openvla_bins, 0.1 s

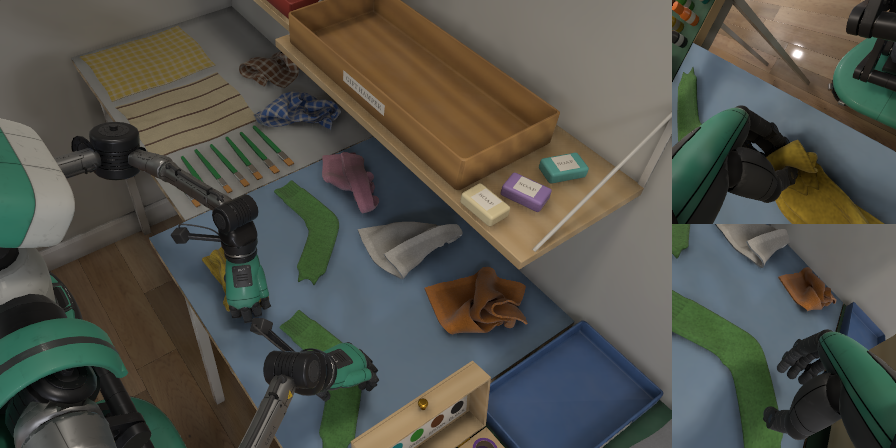R 5 275 1106, -1 67 75, 75 -49 45, 42, tips 15 18 124, 21 75 125, 4 76 125, -13 76 122, -27 78 109. L -187 156 1271, -5 40 92, -14 -91 39, 6, tips 16 -38 123, 21 -59 125, 4 -59 125, -13 -55 122, -28 -57 109. Base. Camera 1092, 1 -67 -75

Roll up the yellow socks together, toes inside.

128 128 128 128 128 128 113 128 128 128 128 128 128 128 128 128 128 128 128 128 128 128 128 126 127 117 128 125 0 128 128 128 128 128 128 128 128 128 128 128 128 128 128 128 128 128 128
